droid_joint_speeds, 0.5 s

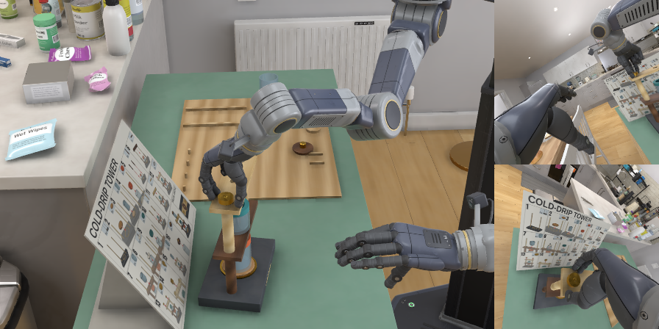R joints -1 74 23 41 -59 -103 72, 632 -380 268, 1 3 -100, -12 -99 -3, 44, tips 16 17 124, 24 75 125, 7 77 125, -10 42 60, -22 40 54. L joints 5 63 -36 39 107 -47 -67, 712 -66 289, 26 -68 -69, -43 56 -71, 96, tips 15 12 123, 21 -106 124, 4 -106 125, -13 -107 122, -28 -104 102. Torso joints 621. Base. Camera 1501 204 1013, -72 -44 -54, -51 86 -3

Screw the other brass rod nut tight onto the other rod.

[0.03, 0.11, -0.03, 0.01, -0.02, -0.10, -0.06, 0.55, 0.000, 0.000, 0.000, -0.002, 0.000, 0.000, -0.001, -0.005, 0.000, 0.000, 0.000, 0.004, -0.002, 0.002, 0.000, 0.00, 0.00, 0.00, 0.01, 0.00, 0.00, 0.00, 0.00, 0.000, 0.000, 0.000, 0.000, 0.000, 0.000, 0.000, 0.000, 0.000, 0.000, 0.000, 0.000, 0.000, 0.000, 0.000, 0.000, 0.000, 0.000, 0.000]
